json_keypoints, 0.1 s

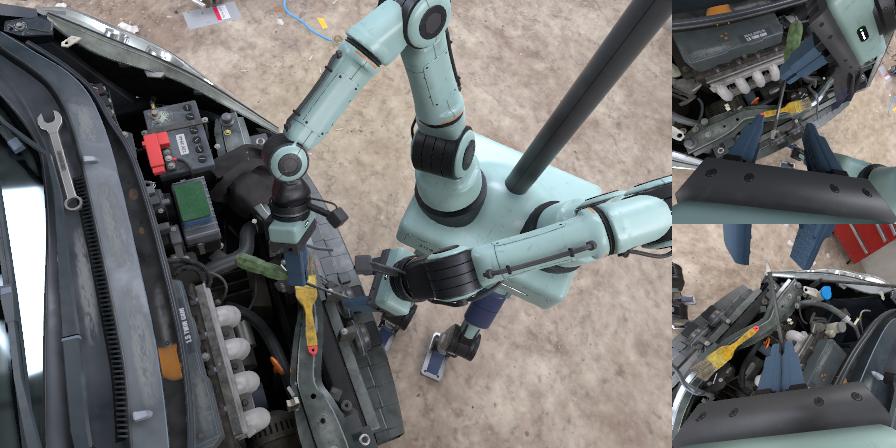R 329 -304 1021, 46 37 -80, 86 5 51, 5. L 314 -200 1063, 1 -53 -85, -99 -14 8, 55. Camera 687 -155 1982, -45 -13 -89, -43 90 9
{"right": {"points": [273.7, -349.4, 1117.5, 318.3, -305.1, 1014.5, 339.8, -303.9, 1027.4]}, "left": {"points": [313.5, -137.2, 1165.1, 277.4, -205.6, 1066.0, 351.4, -195.0, 1060.1]}}

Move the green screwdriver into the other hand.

{"right": {"points": [265.7, -344.0, 1116.5, 311.4, -297.1, 1015.4, 328.4, -295.3, 1025.9]}, "left": {"points": [313.3, -146.6, 1161.1, 277.4, -213.0, 1060.5, 351.4, -202.1, 1054.9]}}
